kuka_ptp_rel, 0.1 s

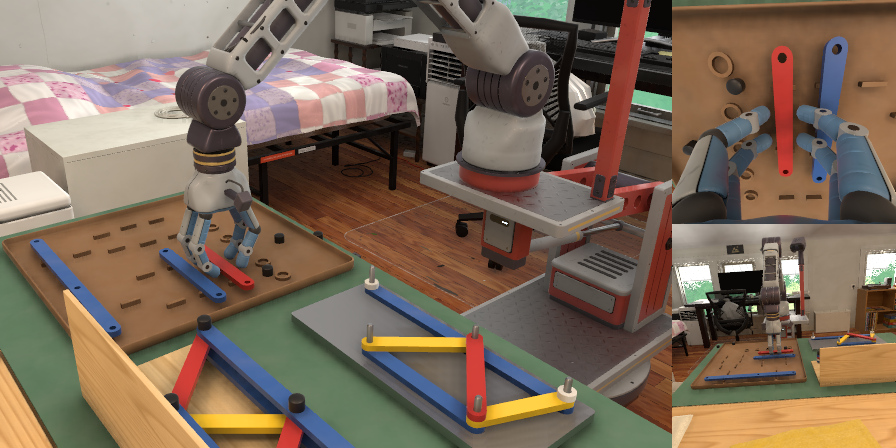R joints 2 44 88 0 48 -2, 945 -21 27, 0 0 -100, 100 0 0, 29, tips 18 -23 147, 18 22 146, -18 22 146, -18 -23 146. Torso joints 291. Base. Camera 1381 802 508, -57 -71 -42, -78 62 1

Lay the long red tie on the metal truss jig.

PTP_REL {A1 0.00, A2 0.00, A3 0.06, A4 0.00, A5 -0.07, A6 0.00}
